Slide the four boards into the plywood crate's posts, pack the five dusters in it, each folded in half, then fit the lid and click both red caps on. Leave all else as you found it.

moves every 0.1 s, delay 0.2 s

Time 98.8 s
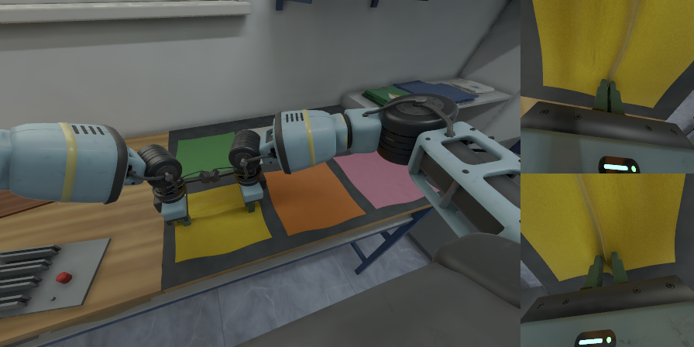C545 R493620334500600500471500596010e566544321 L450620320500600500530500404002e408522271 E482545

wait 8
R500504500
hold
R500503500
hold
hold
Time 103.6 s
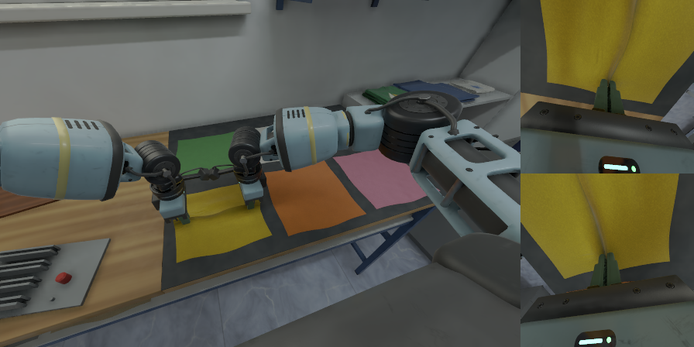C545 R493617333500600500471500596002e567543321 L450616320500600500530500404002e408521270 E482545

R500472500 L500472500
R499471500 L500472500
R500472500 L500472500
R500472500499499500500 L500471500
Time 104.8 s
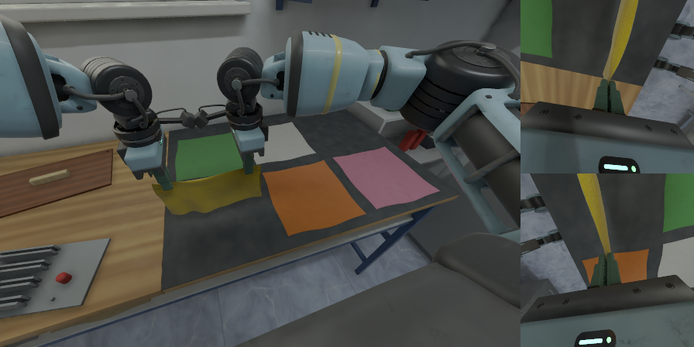C545 R493579334500600499471500596002e569526319 L450579320500600500530500404002e406503261 E482545

R499472500 L500473500e505487493
R500475500 L500474500e504489494
R500479500 L500479500499500500500e503493496
R500483500 L500483500
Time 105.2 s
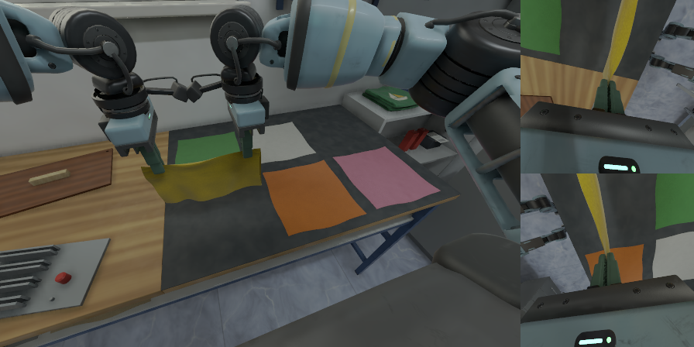C545 R493566334500600500471500596002e568519317 L450567320500600500530500404002e407498258 E482545

R500489500 L500489500
R500495500 L500494500
hold
hold
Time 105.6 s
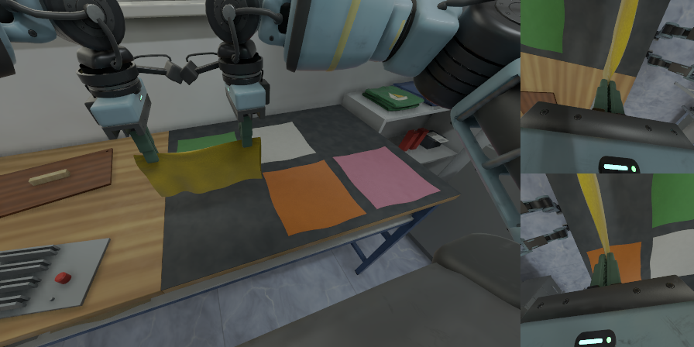C545 R493560333500600499471501596002e568515316 L450560320500600500530500405002e408495256 E482545

hold
R500500500
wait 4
B500502500
B500504500
B501505500
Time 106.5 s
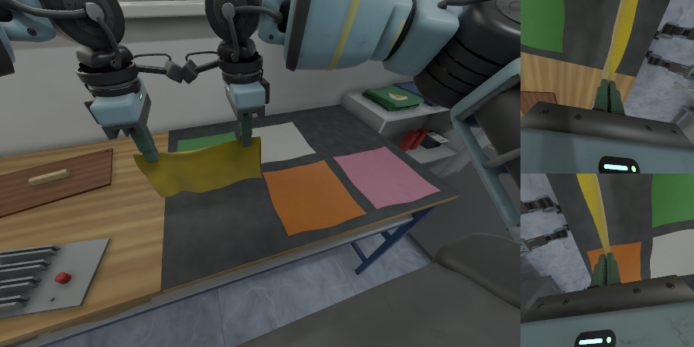C545 R493560333500600499471501596002e568515316 L450560320500600500530500404002e408495256 E482545

B501506500
B501507500
B501509500
B501510500
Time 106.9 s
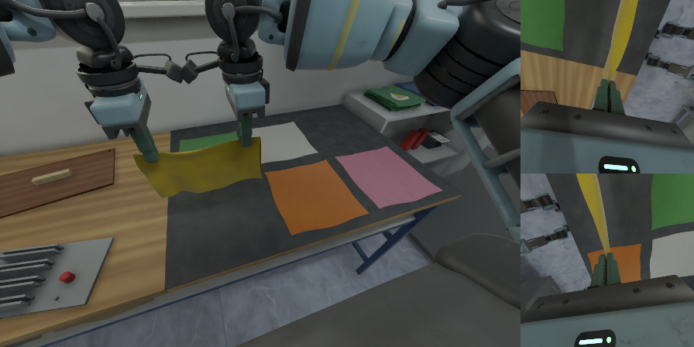C545 R493560333500600499471501596002e568515316 L450560320500600500530500404002e408495256 E482545

B501512500
B501513500
B501515500
B502516500
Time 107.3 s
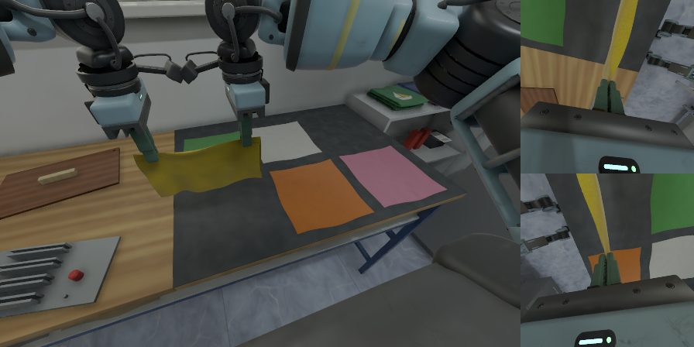C545 R493560333500600499471501596002e568515316 L450560320500600500530500404002e408495256 E482545

B502517500
B502518500
B502520500
B502521500
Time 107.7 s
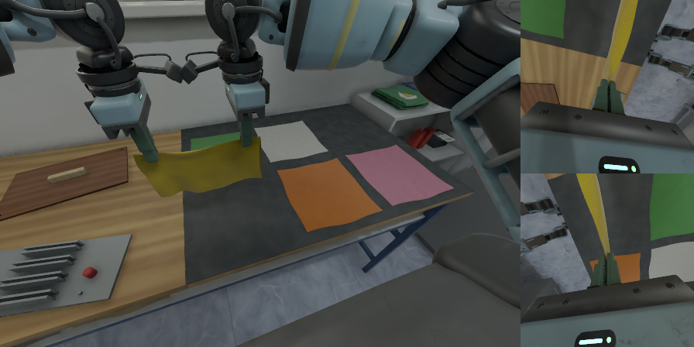C545 R493560333500600499471501596002e569515316 L450560320500600500530500404002e409495256 E482545

B502522500
B502523500
B503525500
B503526500
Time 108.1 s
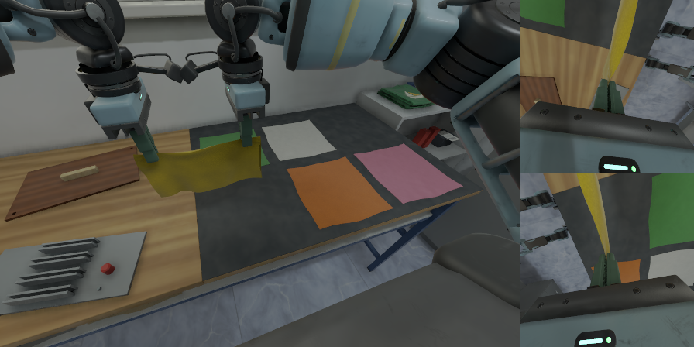C545 R493560333500600499471501596002e569515316 L450560320500600500530500404002e409495256 E482545

B503527500
B503528500
B503529500
B503530501
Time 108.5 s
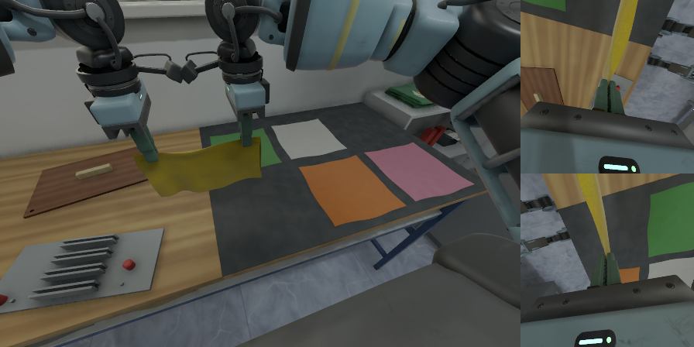C545 R493560333500600499471501596002e569515316 L450560320500600500530500404002e409495256 E482545

B503531501
B503532500
B503533500
B503534500
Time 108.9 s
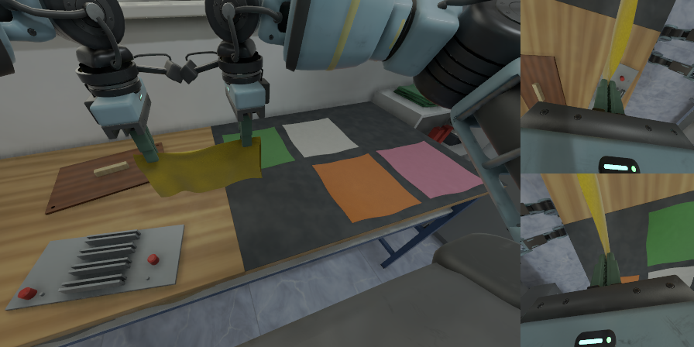C545 R493560333500600499471501596002e569515316 L450560320500600500530500404002e409495256 E482545

B503535500
B504535500
B504536500
B504536500
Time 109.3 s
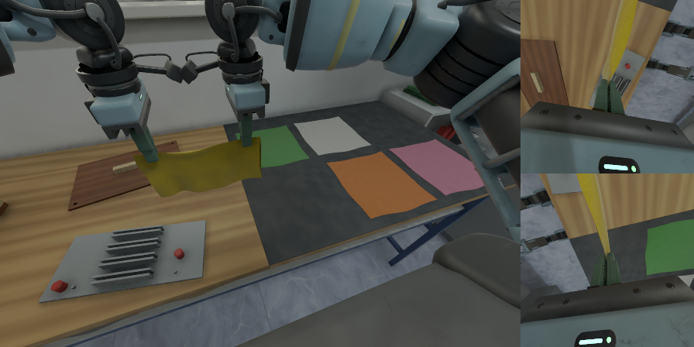C545 R493560333500600499471501596002e570515316 L450560320500600500530500404002e410495257 E482545

B504537500
B504538500
B504539500
B504539500
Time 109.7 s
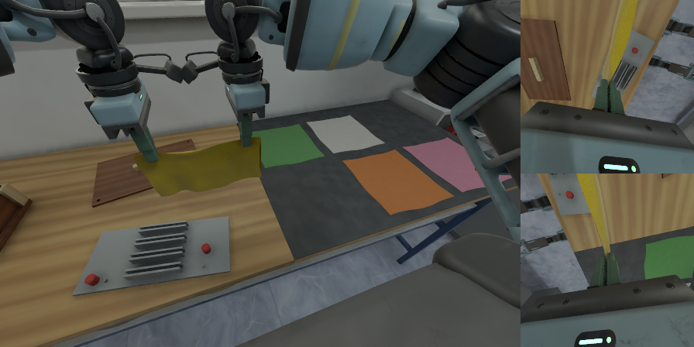C545 R493560333500600499471501596002e570515316 L450560320500600500530500404002e410495257 E482545

B504539500
B504540500
B504540500
B504540500
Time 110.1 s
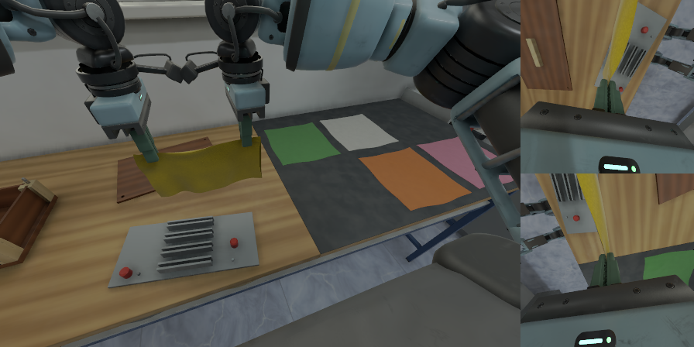C545 R493560333500600499471501596002e570515316 L450560320500600500530500404002e410495257 E482545

B504540500
B504540500
B504541501
B504541501
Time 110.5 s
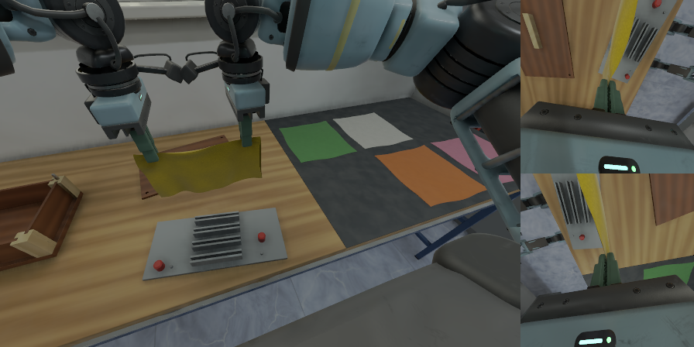C545 R493560333500600499471501596002e570515316 L450560320500600500530500404002e410495257 E482545

B504541500
B504541500
B504541500
B504541500
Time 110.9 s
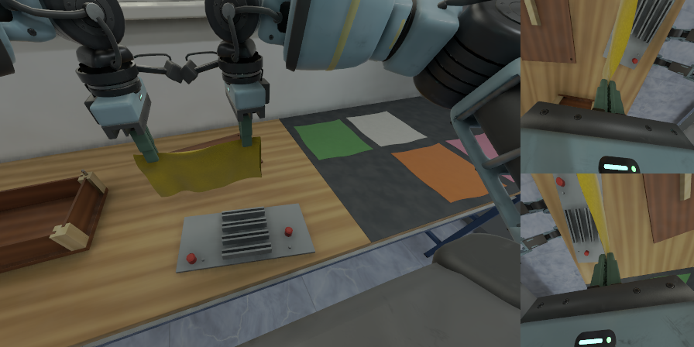C545 R493560333500600499471501596002e570515316 L450560320500600500530500404002e410495257 E482545

B504541500
B504540500
B504540500
B504539500
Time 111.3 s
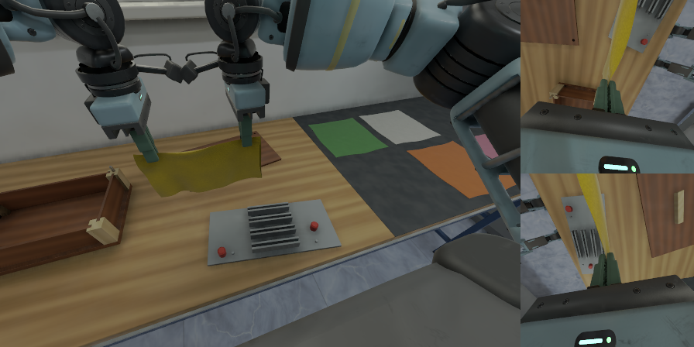C545 R493560333500600499471501596002e570515316 L450560320500600500530500404002e410495257 E482545

B504539500
B504539500
B504539500
B504538500
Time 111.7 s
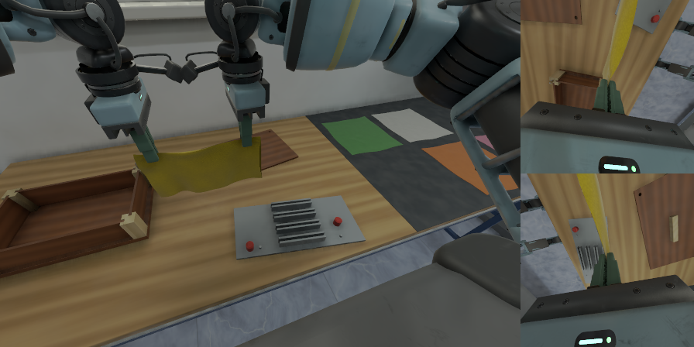C545 R493560333500600499471501596002e570515316 L450560320500600500530500404002e410495257 E482545

B504537500
B504536500
B504536500
B503535500
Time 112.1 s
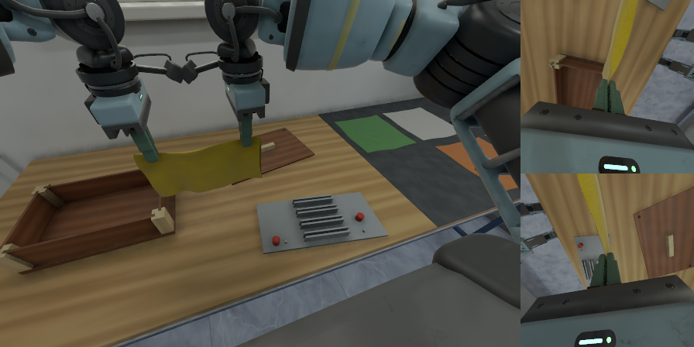C545 R493560333500600499471501596002e570515316 L450560320500600500530500404002e410495257 E482545

B503535500
B503534501
B504532501
B504532500
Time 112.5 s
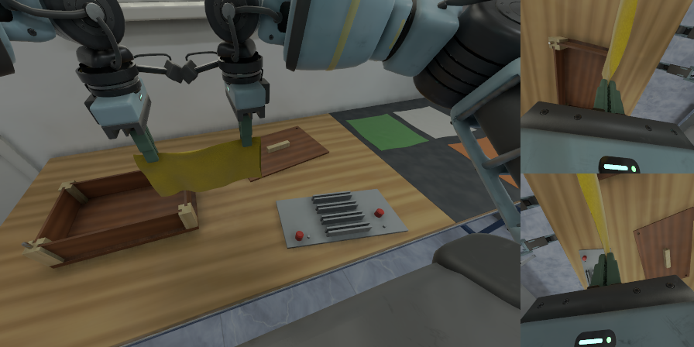C545 R493560333500600499471501596002e569515316 L450560320500600500530500404002e410495257 E482545

B503531500
B503530500
B503528500
B503527500
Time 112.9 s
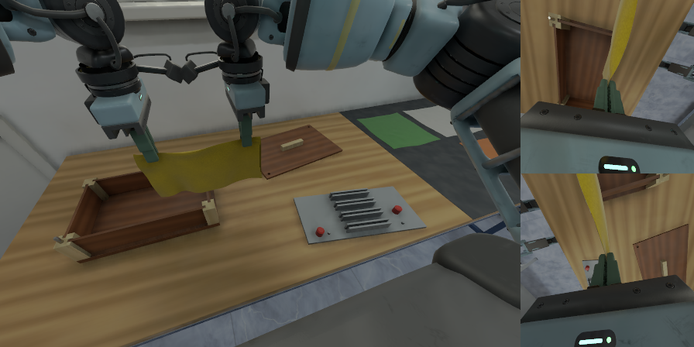C545 R493560333500600499471501596002e569515316 L450560320500600500530500404002e410495256 E482545

B502527500
B502526500
B503525500
B503524500
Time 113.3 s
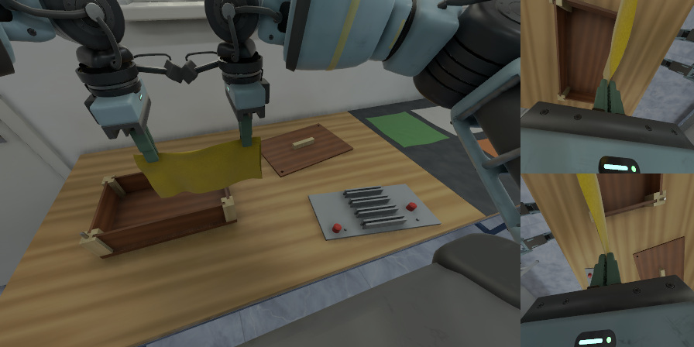C545 R493560333500600499471501596002e569515316 L450560320500600499530500404002e409495256 E482545

B502522500
B502520500
B502519500
B502518500
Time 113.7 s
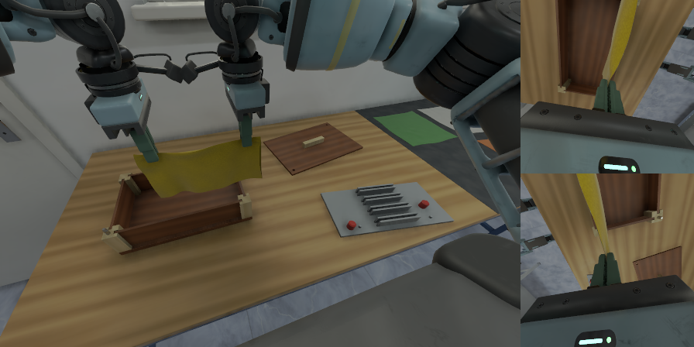C545 R493560333500600499471501596002e569515316 L450560320500600500530500404002e409495256 E482545

B502517500
B502516500
B501515500
B501513500
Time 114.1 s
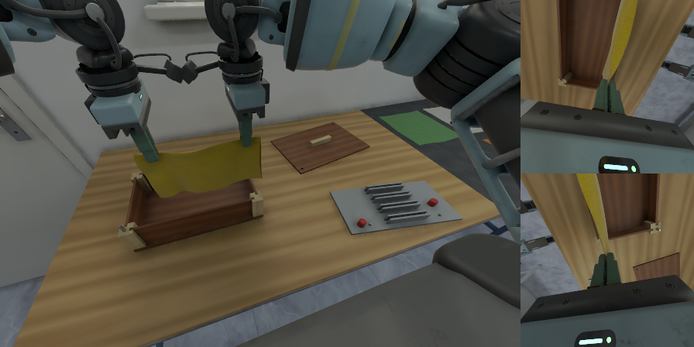C545 R493560333500600499471501596002e569515316 L450560320500600500530500404002e409495256 E482545

B501511500
B501510500
B501509500
B501508500
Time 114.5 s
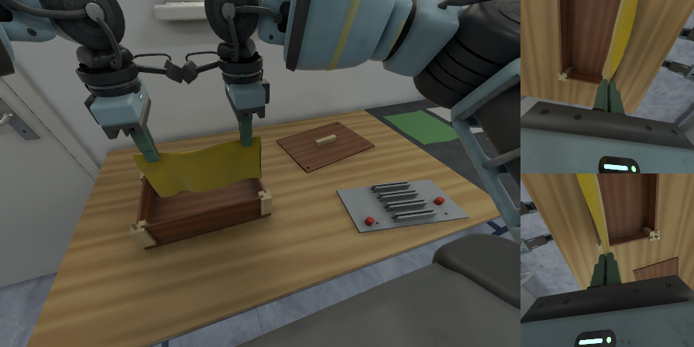C545 R493560333500600499471501596002e568515316 L450560320500600500530500404002e408495256 E482545

B501506500
B500504500
B500503500
hold
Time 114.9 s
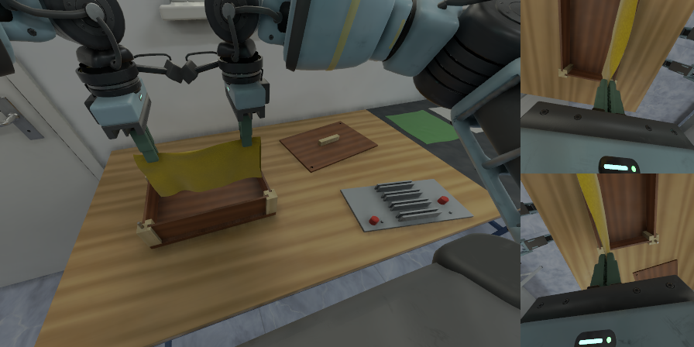C545 R493560333500600499471501596002e568515316 L450560320500600500530500404002e408495256 E482545

hold
hold
hold
hold
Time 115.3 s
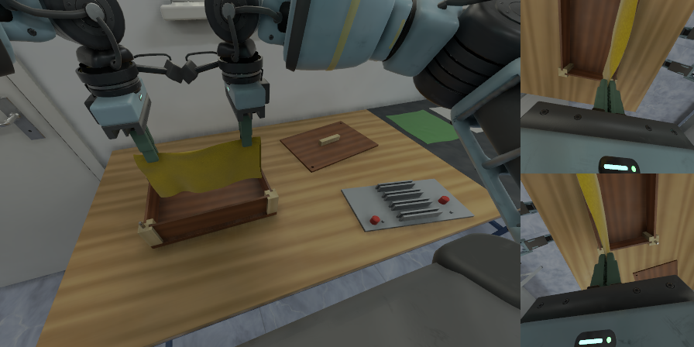C545 R493560333500600499471501596002e568515316 L450560320500600500530500404002e408495256 E482545

hold
R499503499 L499503499
R498507498 L499507497
R498512497 L498511496
R497514496 L497513495
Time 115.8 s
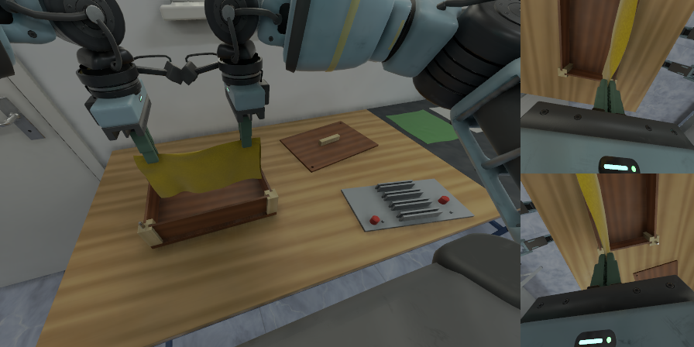C545 R493561333500600499471501596002e568515316 L450561320500600500530500404002e408495256 E482545

R497515496 L497515494
R497515496501499500500 L498516495
R499517497 L499517496
R500517499 L500518498
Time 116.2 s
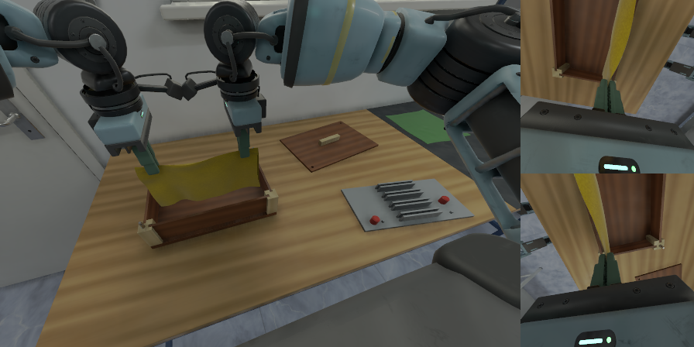C545 R491567332500600500471500596002e567518317 L449567317500600500530500404002e405497256 E482545

R500517500 L500518500
R500517500 L500517500
R500517500 L500517499
R501517500 L500517499
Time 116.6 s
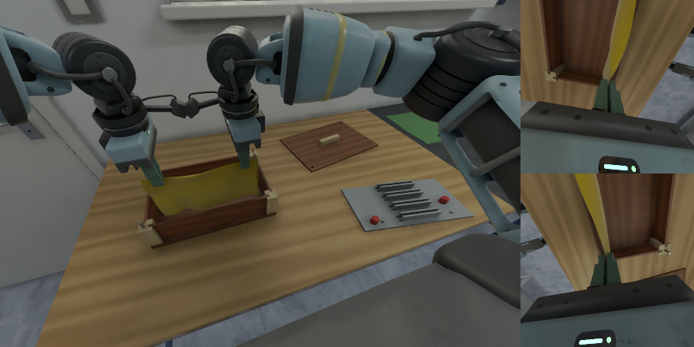C545 R491575331500600500470500595002e567521318 L449575317500600500530500404002e404499257 E482545

R501517499 L500517500
R500517499 L500518500
R499516502 L500517501
R498516504 L499516504501500500500
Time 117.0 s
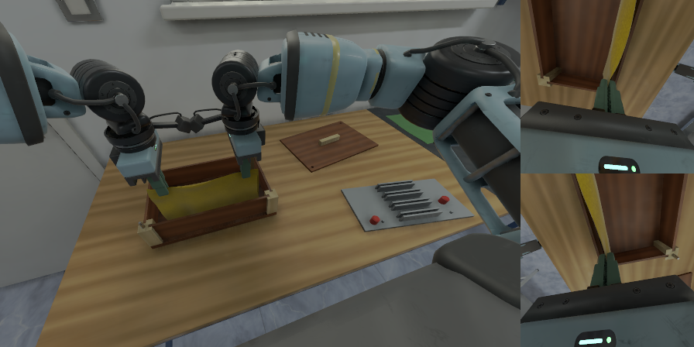C545 R491582331500600500470500595002e568525319 L449582316500600499530499404002e403502259 E482545

R497512509 L497513508
R496510513 L496511512
R496509514 L495509514
R496509514 L495509514
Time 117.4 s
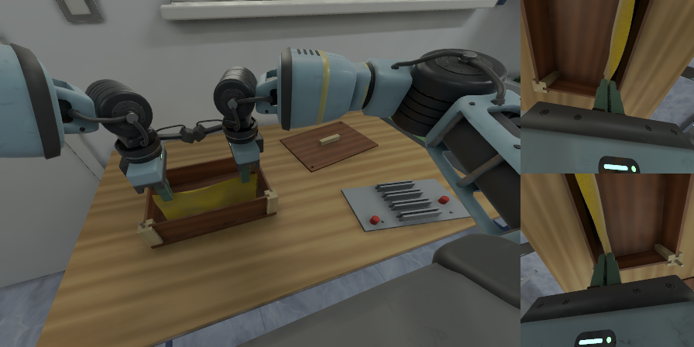C545 R490588334500600500470500595002e567528320 L448589319500600500530500404002e404506261 E482545

R495509514 L496509514
R496510513 L496510513
R496511513 L496511513
R496511513 L496511513
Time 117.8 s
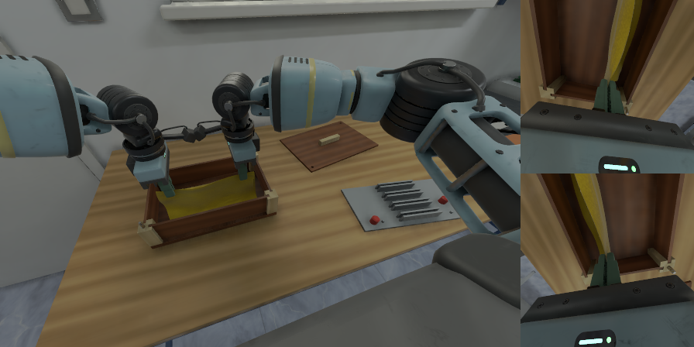C545 R489592340500600500470500595002e563531320 L446593325500600500530500404002e405510264 E482545

R496511512 L496511513
R496511512 L496511512
R496511512 L496512511
R496512511 L496512511
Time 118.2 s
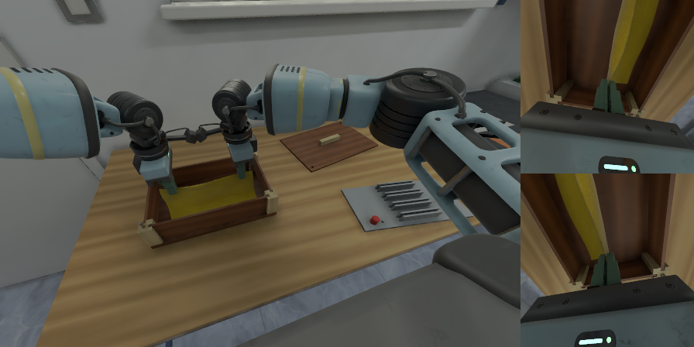C545 R487597345500600500470500595002e560534320 L444598331500600500530500404002e407515268 E482545

R496512511 L496513511
R496512511 L496513511
R497513511 L496513511
R497513511 L496512511
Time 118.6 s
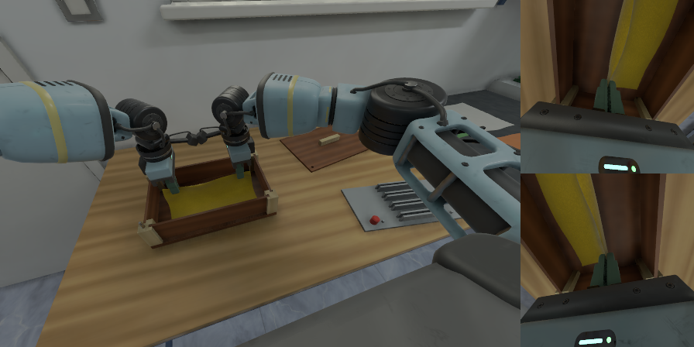C545 R485602350500600500470500595002e556538320 L443603336500600500530500404002e409520271 E482545

R497513511 L497513511
R497513510 L497513510
R497512509 L497513509
R497510507 L498511507
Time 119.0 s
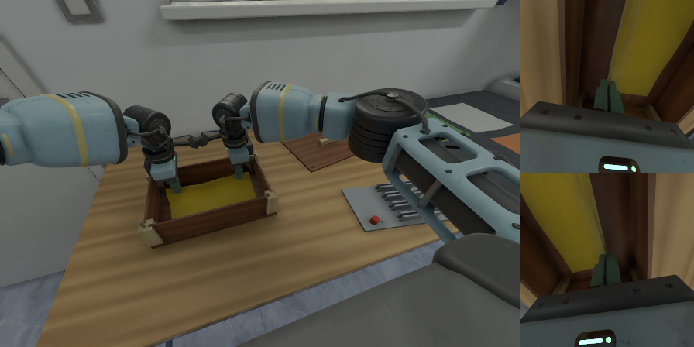C545 R484608355500600500470500595002e552542320 L441609341500600500530500404002e412526273 E482545

R499508505 L498508505
R499505504 L498505504
R499503503
L500501501
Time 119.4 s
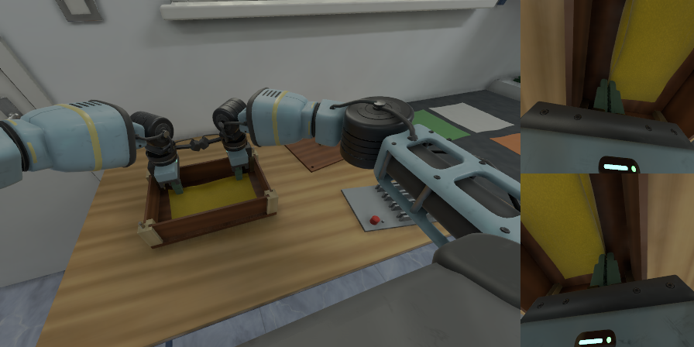C545 R483612358500600500470500595002e549545319 L440613343500600500529500404002e414531275 E482545

hold
hold
R500500500500500500522 L500500500499500500522
hold
hold
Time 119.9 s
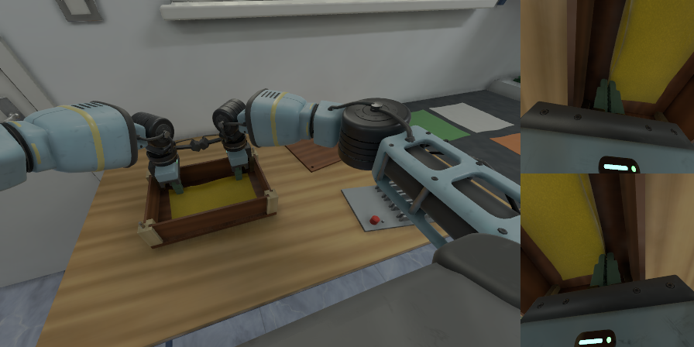C545 R483613358500600500470500595002e548545319 L440614344500600500530500404002e414532276 E482545

hold
hold
hold
R500493500 L500493500
R500486500 L500486500
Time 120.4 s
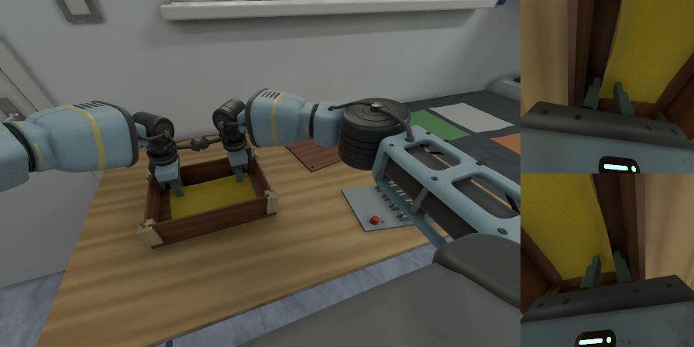C545 R483613358500600500470500595024e548545319 L440614344500600500530500404024e415532276 E482545

R501479500 L500479500
R501475500 L501475500
R500472500 L501472500
R500471499 L500471499
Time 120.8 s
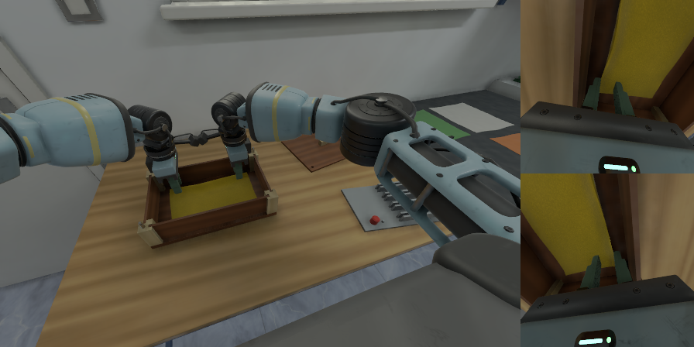C545 R483607358500600500470500595024e549542319 L440608344500600500530500404024e414529275 E482545

R501471495e501492501 L501471495e498479494
R503473490500500500508e508482500 L503473491500499500508
R506480483e516478500 L505478485
R509485477500500500506 L507485478500500500508
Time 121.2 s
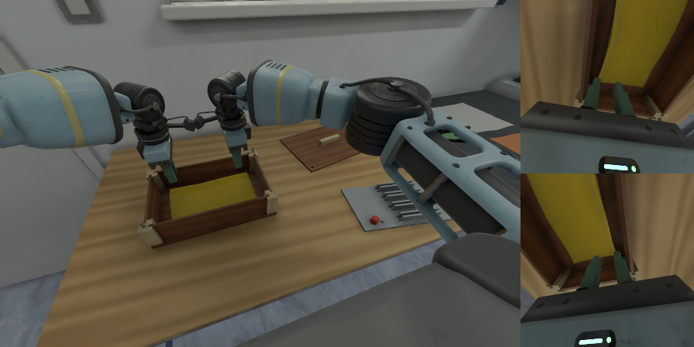C545 R483595358501600500470500595024e550538320 L440596343500600500530500404024e414522273 E482545

R509485475 L509484476
R509488475499500500504 L509487475500500500505
R508490477 L508488478500499500500
R506491480 L506490481e496483489
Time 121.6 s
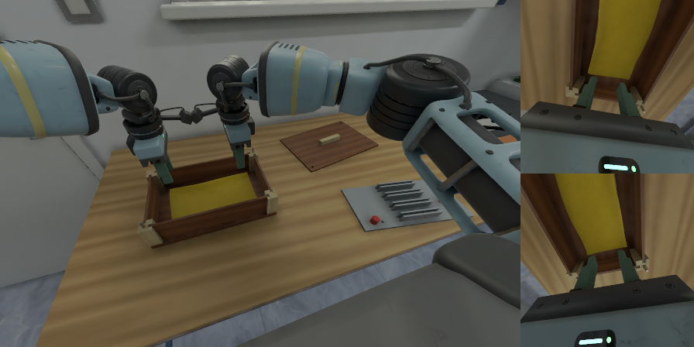C545 R486587349500600501470499595038e558529320 L443587334500600500530500405038e409513268 E482545

R505493485 L505493485e498487492
R504495489 L504495490
L502498495
R500500499500500500503 L500500499500500500503
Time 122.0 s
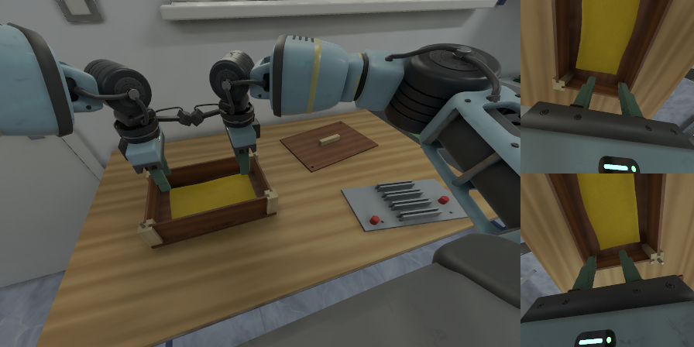C545 R489583340500600500470500595042e564527319 L446583326500600501531501405043e406506263 E482545

R500500500
L500500500
hold
hold
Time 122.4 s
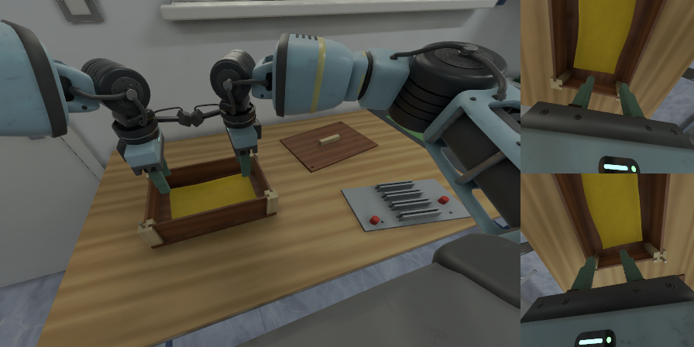C545 R490582338500600500470500595045e565526319 L447583325500600501531501405046e406505262 E482545

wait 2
B500499500
B500497500
R500500500 B500495500
B501494500
B501493500
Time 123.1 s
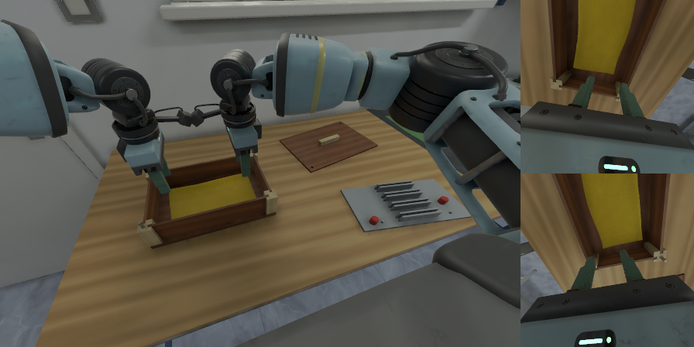C545 R490582338500600500470500595045e565526319 L447583325500600501531501405046e406505262 E482545

B501492500
B501490500
B501489500
B500488500
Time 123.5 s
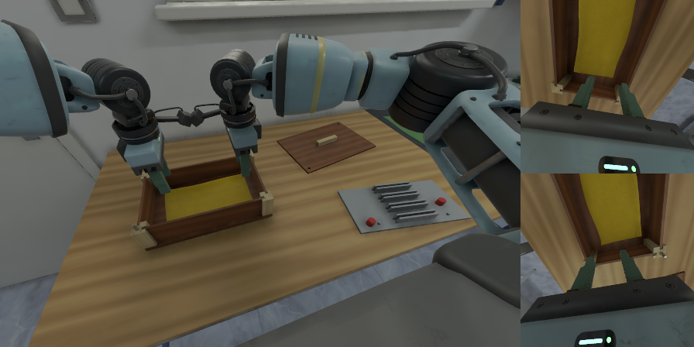C545 R490582338500600500470500595045e564526319 L447583325500600501531501405046e406505262 E482545

B501486500
B501484500
B501483500
B501482500
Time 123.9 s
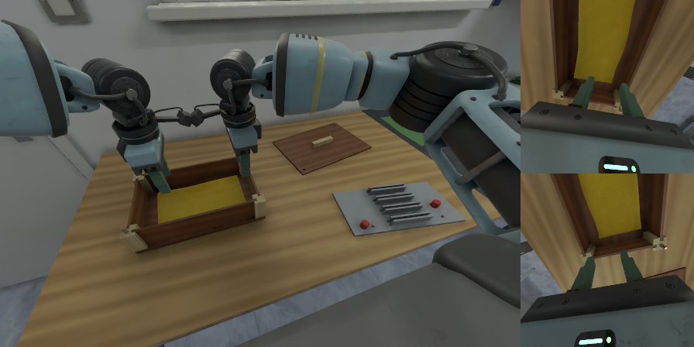C545 R490582339500600500470500595045e564526319 L447583325500600501531501405046e405505262 E482545

B502481500
B502480500
B502479500
B502478500
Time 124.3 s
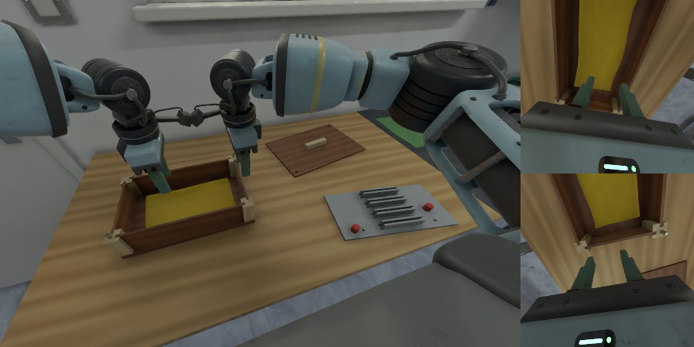C545 R490582339500600500470500595045e564526319 L447583325500600501531501405046e405505262 E482545

B502476500
B501475500
B501474499
B502473499
